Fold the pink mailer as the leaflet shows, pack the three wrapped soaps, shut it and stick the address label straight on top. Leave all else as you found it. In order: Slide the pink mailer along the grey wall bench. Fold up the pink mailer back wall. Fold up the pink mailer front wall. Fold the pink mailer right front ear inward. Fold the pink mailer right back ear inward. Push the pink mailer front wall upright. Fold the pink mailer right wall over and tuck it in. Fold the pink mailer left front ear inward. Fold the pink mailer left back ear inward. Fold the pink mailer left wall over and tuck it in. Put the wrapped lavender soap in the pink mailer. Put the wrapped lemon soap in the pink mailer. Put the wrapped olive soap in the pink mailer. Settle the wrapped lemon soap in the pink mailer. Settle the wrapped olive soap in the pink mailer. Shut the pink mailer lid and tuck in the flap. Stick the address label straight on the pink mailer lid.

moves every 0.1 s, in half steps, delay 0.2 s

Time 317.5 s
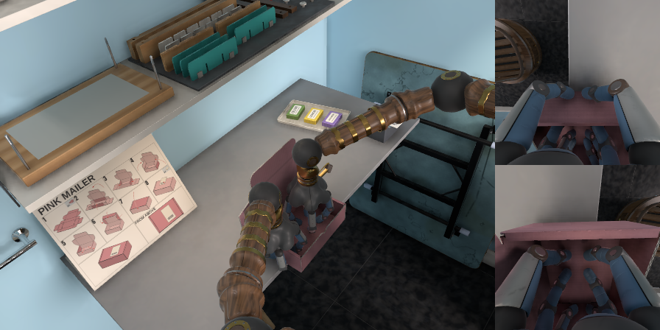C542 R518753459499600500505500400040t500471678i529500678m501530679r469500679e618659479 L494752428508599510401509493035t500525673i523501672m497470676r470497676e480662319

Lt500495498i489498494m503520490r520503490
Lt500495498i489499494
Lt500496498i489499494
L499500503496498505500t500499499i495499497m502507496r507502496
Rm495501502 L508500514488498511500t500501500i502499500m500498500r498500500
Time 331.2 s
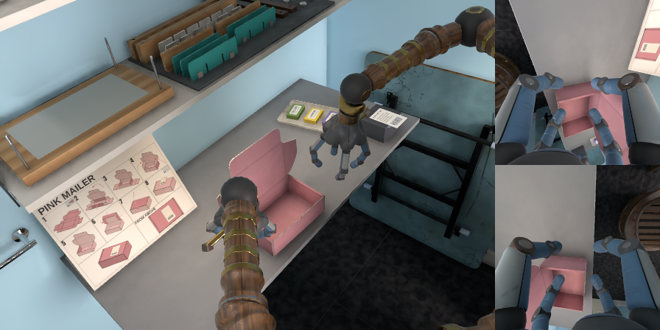C542 R544721488485599505498505400087t500447679i554500679m500553679r446500679e647641532 L468719424489593536401487503079t500550679i550500679m500451679r451500679e494645296

R531498490500506500500 L517498509500506500500 B506485518
R530498492500506500500 L515500510500506500500 B506485518
R530498492500508500500e509498500 L513498511500508500500 B506485517
R528498493499508498500e510494501 L512498509500508500500 B506486516
R526498492499506498500 L514498508500506500500 B506487516
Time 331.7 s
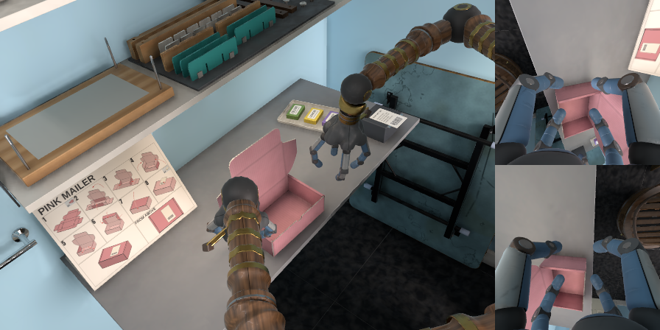C542 R544721488485599505497505400087t500447679i554500679m500553679r446500679e641641541 L469719424489593536401487504079t500550679i550500679m500451679r451500679e498645297

R525498491500504500500 L514498508502506499500 B505487516
R525498491502504499500 L511500508502506499500 B504487515
R526498492502506499500 L511498508500504500500 B504488513
R524498493500506500500 L511498508501504502500 B505489512
R519498494500504500500 L510498506501506502500 B505490512
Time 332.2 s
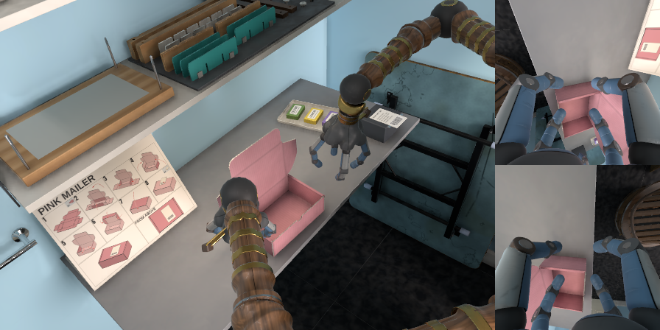C542 R544721488485599506497505400087t500447679i554500679m500553679r446500679e636641548 L469719424489593536401487503079t500550679i550500679m500451679r451500679e502646298

R517498493500504500500 L509500504 B504491512
R517498493500504500500 L508498502500504500500 B503492510
R517498493500504500500 L508498502 B503492509
R518498495500504500500 L508496502500504500500 B503493508
R514500497 L506498503e498498508 B502494507
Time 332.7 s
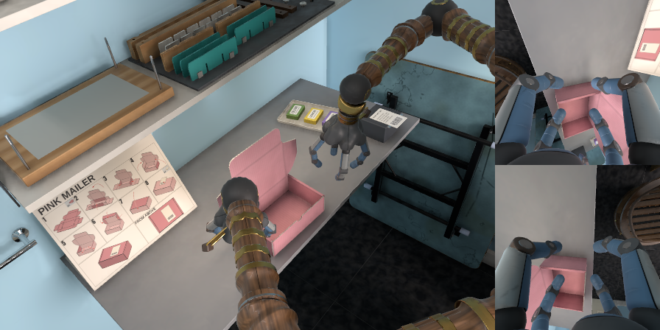C542 R544721488485599505497505400087t500447679i554500679m500553679r446500679e631641554 L469719424489593536401487503079t500550679i550500679m500451679r451500679e505646298

R510500497500502500500 L506500503500502500500e498498508 B502495506
R509498495 Le498500508 B501496505
R507498496 L504498500500502500500 B501497504
hold
R504498495500502500500 B501499501
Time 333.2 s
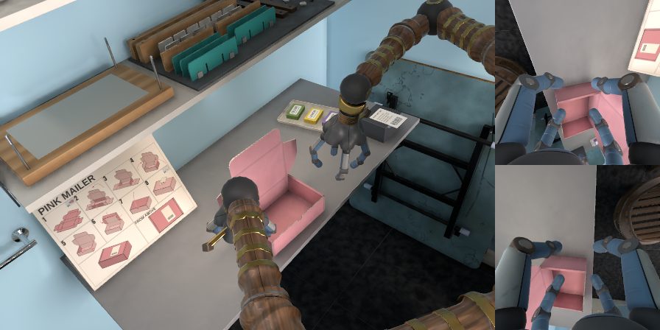C542 R544721488485599505498505400087t500447679i554500679m500553679r446500679e629642556 L469719424489593536401487503079t500550679i550500679m500451679r451500679e506645299

hold
hold
R502498499
hold
hold
hold
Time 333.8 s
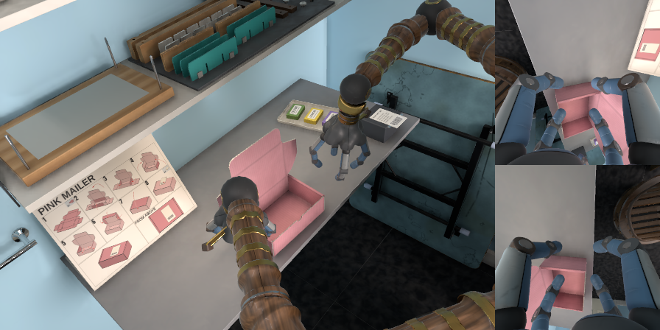C542 R544721488485599505497505400087t500447679i554500679m500553679r446500679e629642556 L468719424489593536401487503079t500550679i550500679m500451679r451500679e506645299

R511510535499516498500
R519522574496530497500
R523526590496536497500
R523522590496538497500
R519516590496538497500e557506503
R514512591497536499500
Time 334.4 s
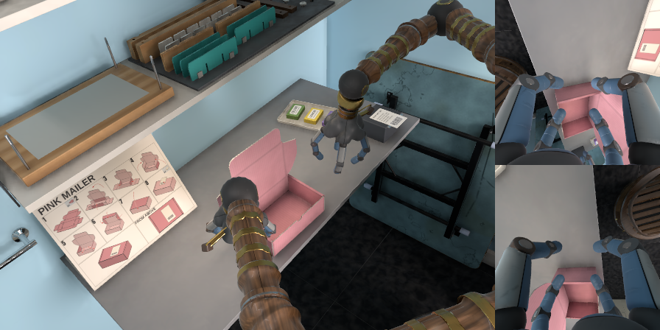C542 R547726503488599505476502403087t500447679i554500679m500554679r446500679e644646558 L469719424489593536401487503079t500550679i550500679m500451679r451500679e506645299

R512508590499536498500
R510506591498536497500
R511504593498536497500e524504498
R511504593496536497500e520500498
R511504593497536499500e515500498
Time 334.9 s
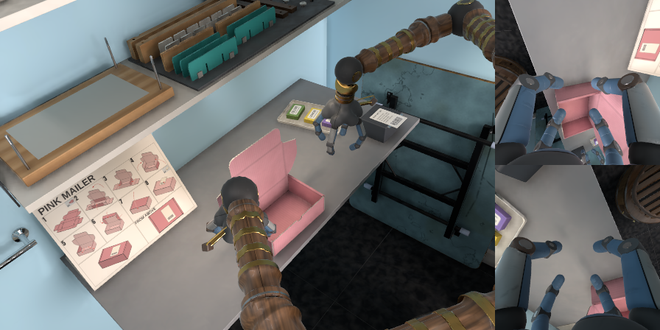C542 R551729529493600505444500417087t500447679i554500679m500554679r446500679e656647557 L468719424489593536401487503079t500550679i550500679m500451679r451500679e506645299

R511504593499536498500
R511504593498536497500
R511506593498536497500
R511506593499536498500e491502500
R508508592499536498500
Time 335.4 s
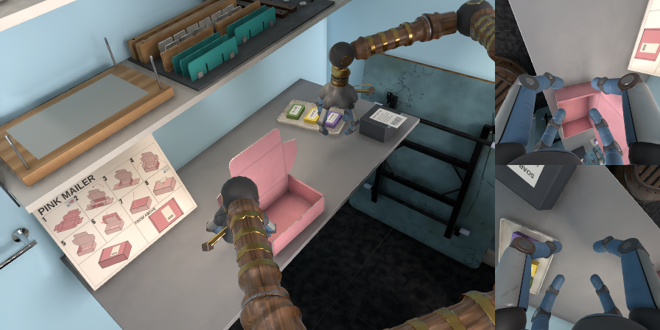C542 R554731556497600503419499441087t500447679i554500679m500554679r446500679e660648557 L469719424489593536401487503079t500550679i550500679m500451679r451500679e506645299

R508510592499536498500
R508516587498534497500
R503530574499528498500e466518501
R497540559500520500500e463522500
R497526531502510499500e472514500
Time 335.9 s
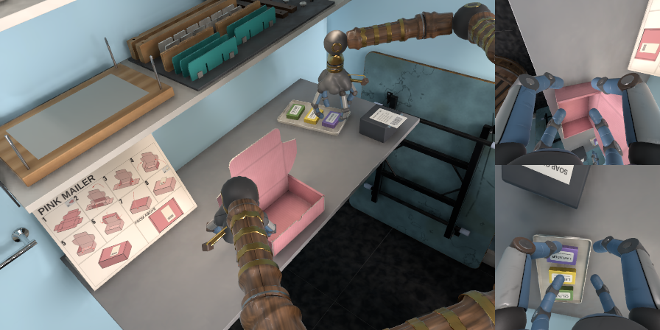C542 R556735581500600500404500471087t500447679i554500679m500554679r446500679e656651557 L469719424489593536401487503079t500550679i550500679m500451679r451500679e506645299

R499508507
R503498496503500501500
hold
hold
hold
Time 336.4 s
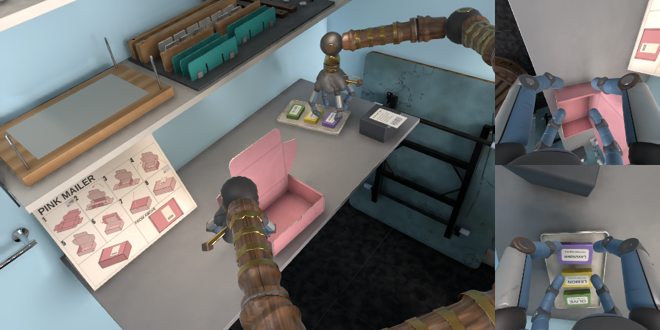C542 R556741587501600500402500478087t500447679i554500679m500554679r446500679e654653556 L468719424489593536401487503079t500550679i550500679m500451679r451500679e506645298

R498498497
R498496497
hold
hold
hold
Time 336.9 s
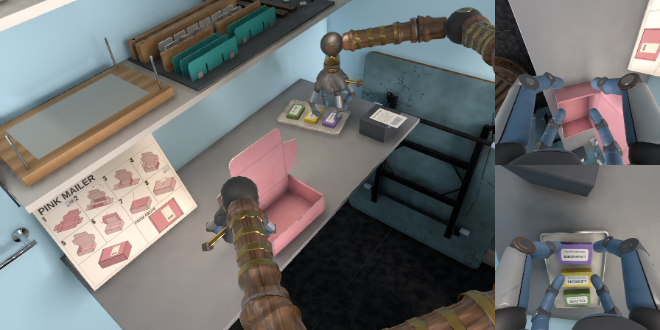C542 R555741587500600500403500478087t500447679i554500679m500554679r446500679e654653556 L468719424489593536401487503079t500550679i550500679m500451679r451500679e506645299

R503510501500502500500
R504522503
R504526503500502500500
R504524503
R504520500501502502500
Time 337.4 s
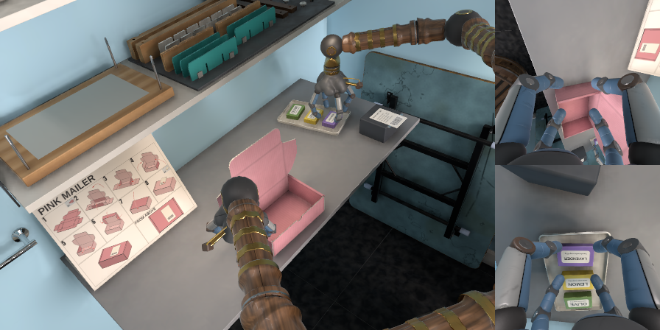C542 R556745588501600500402501479087t500447679i554500679m500554679r446500679e653655556 L468719424489593536401487503079t500550679i550500679m500451679r451500679e506645299

R503518498
R503518496
R501516497e484508500
R501508497e485500502
hold
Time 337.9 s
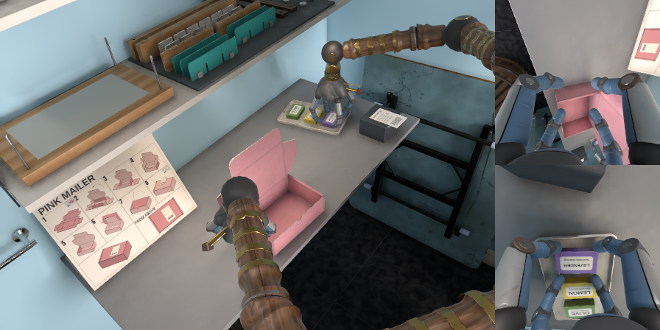C542 R556751588500600500402500480087t500447679i554500679m500553679r446500679e653659555 L469719424489593536401487503079t500550679i550500679m500451679r451500679e506645298

R501498497
Rt500503500i497500500m500497500r503500500
Rt500509500i491500500m500491500r508500500
Rt500512500i488500500m500487500r512500500
Rt500501500i499500500m500498500r501500500
Rt500504498i494501497m501493497r507499497
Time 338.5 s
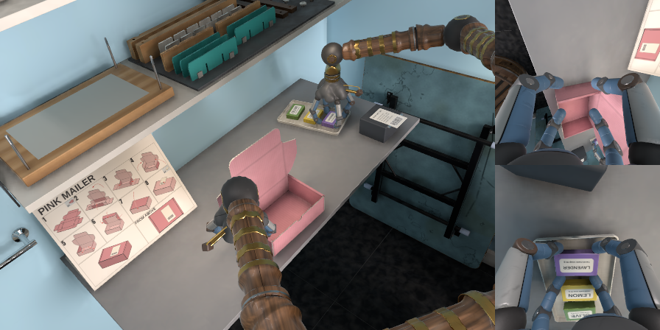C542 R556751588500600500402500480077t500452680i549499680m500549680r450501680e653658555 L469719424489593536401487503079t500550679i550500679m500451679r451500679e506645299

Rt500509496i487502495m501486494r514498495
Rt500512495i482502493m501482493r518498493
Ri483502494m502484494r517497494
Ri484503495m504485495
Ri485504496r516495495
Ri486505496
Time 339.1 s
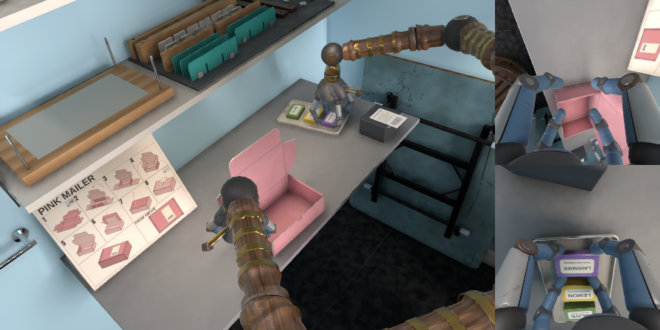C542 R556751588500600500402500480073t500453678i547498678m498546678r452502678e653658555 L468719424489593536401487503079t500550679i550500679m500451679r451500679e506645298

hold
R502492499i485506495m505486495r516494495
R503476498
R503462496
R501470497m506485496r516492495
hold
R501496497i485507496
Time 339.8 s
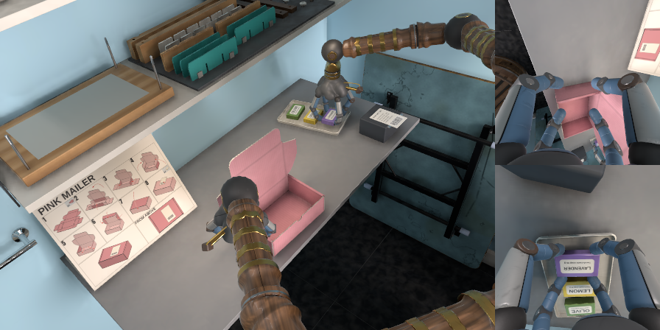C542 R556746588500600500402500480073t500453678i547498678m498546678r452502678e654656556 L468719424489593536401487503079t500550679i550500679m500451679r451500679e506645298

hold
Ri485508495m507486495r516492495
hold
R503496498
R503496498m508485495r516490495
hold
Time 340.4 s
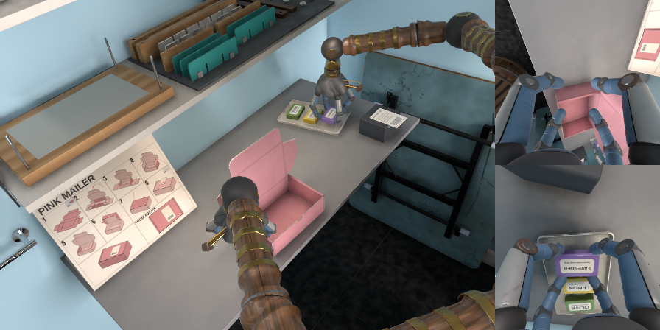C542 R556746588500600500402500480073t500453678i547498678m498546678r452502678e654656556 L468719424489593536401487503079t500550679i550500679m500451679r451500679e506645298

R503496496
Ri486509495m509486495
hold
R504476491500498500500
R507442480500496500500m510486495r516489495
R505430460500492500500e510462506
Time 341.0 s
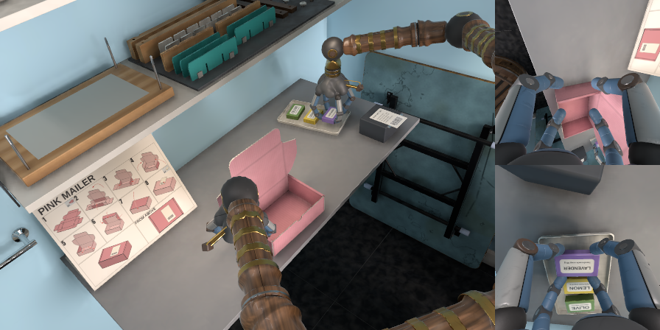C542 R556744588500600500402500479073t500453678i547498678m498546678r452501678e655655556 L468719424489593536401487503079t500550679i550500679m500451679r451500679e506645298

R500446436500486500500e505472504
R497466417500480500500i485510495m511486495e499484503
R492480404499474498500e498492501
R489486398499472498500e489496501
R488490397498472501500e485498502
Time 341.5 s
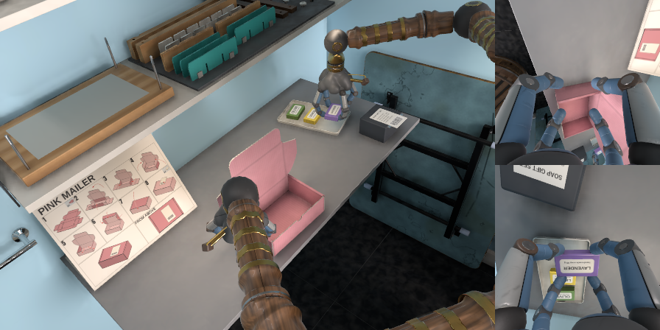C542 R556732570500600501406500465073t500453678i547498678m498546678r452501678e659648557 L469719424489593536401487503079t500550679i550500679m500451679r451500679e506645298

R491490397498472501500
R492490397499472498500
R491490395499474498500i485511495e467498503
R491490395497474499500e467498503
R491490397498472501500e462502501
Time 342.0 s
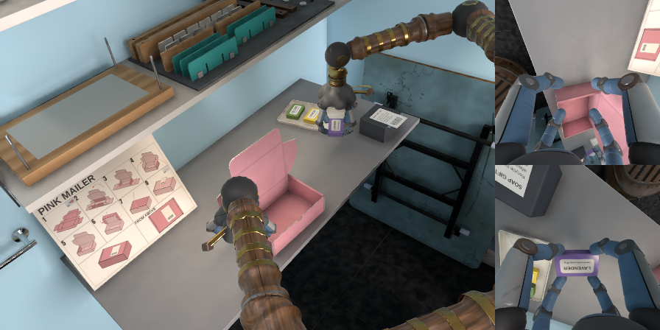C542 R553730542500600501419501442073t500453678i547499678m498546678r452501678e655647557 L469719424489593536401487503079t500550679i550500679m500451679r451500679e506645299

R491492397498472501500e457502501
R491492397497472499500
R489490398499474498500
R483490397500474500500
R479492397498472501500e425504494
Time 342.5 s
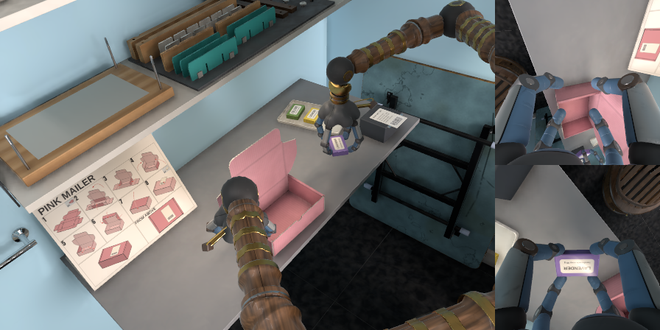C542 R549728515500600501436501423073t500453678i547499678m498546678r452501678e644647557 L469719424489593536401487503079t500550679i550500679m500451679r451500679e506645299

R475492399497472499500e413500489
R473490403499474498500e410500486
R470490402500474500500e407506481
R469492400498472501500e407504477
R463492406498472501500
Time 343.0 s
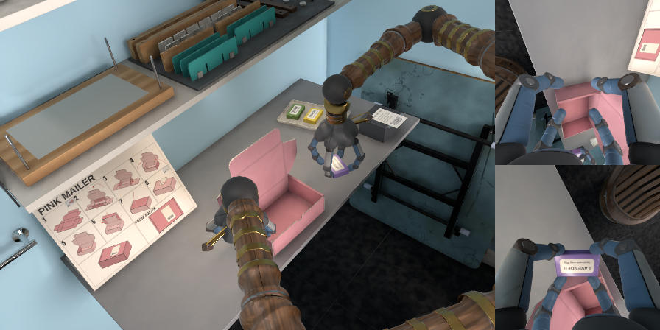C542 R542726488500600501458501409073t500453678i547499678m498546678r452501678e621647554 L468719424489593536401487503079t500550679i550500679m500451679r451500679e506645299

R455492415500472500500
R441496428500474500500
R425500441498474501500
R417504455498474501500
R419508470499476503500e427498456
